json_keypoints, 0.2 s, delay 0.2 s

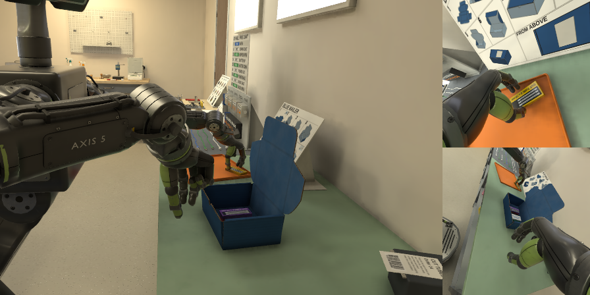R 321 -259 209, 8 8 -99, 42 90 11, 30, tips 15 24 124, 23 69 125, 6 70 126, -10 40 66, -21 39 60. L 590 485 30, -1 5 -100, -85 -52 -2, 42, tips 16 -20 124, 24 -77 125, 6 -77 125, -10 -41 65, -21 -39 59. Base. Camera 273 -841 473, 19 95 -26, 98 -18 4
{"right": {"points": [311.2, -268.7, 327.7, 310.9, -281.7, 205.9, 331.9, -236.8, 211.2], "thumb": [15.3, 24.4, 124.1], "index": [23.3, 69.0, 125.1], "middle": [6.3, 69.6, 125.5], "ring": [-9.9, 40.4, 66.1], "little": [-21.5, 39.2, 59.7]}, "left": {"points": [590.2, 479.6, 150.3, 563.2, 469.3, 29.8, 616.0, 501.6, 31.1], "thumb": [15.5, -19.7, 124.2], "index": [23.6, -76.5, 125.4], "middle": [6.1, -76.8, 124.8], "ring": [-9.9, -40.6, 65.3], "little": [-21.4, -39.3, 59.1]}, "base": [0.0, 0.0, 0.000]}

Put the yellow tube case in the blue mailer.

{"right": {"points": [310.4, -269.3, 327.8, 310.2, -282.2, 205.9, 331.2, -237.3, 211.3], "thumb": [15.4, 23.9, 124.2], "index": [24.0, 68.6, 125.1], "middle": [6.3, 69.5, 125.6], "ring": [-9.9, 40.4, 66.2], "little": [-20.9, 39.6, 59.3]}, "left": {"points": [589.9, 478.1, 135.0, 561.4, 466.9, 14.4, 617.5, 501.2, 15.9], "thumb": [15.2, -16.4, 124.2], "index": [23.6, -77.5, 125.4], "middle": [6.1, -77.8, 124.8], "ring": [-9.9, -40.4, 66.2], "little": [-21.2, -39.4, 59.8]}}
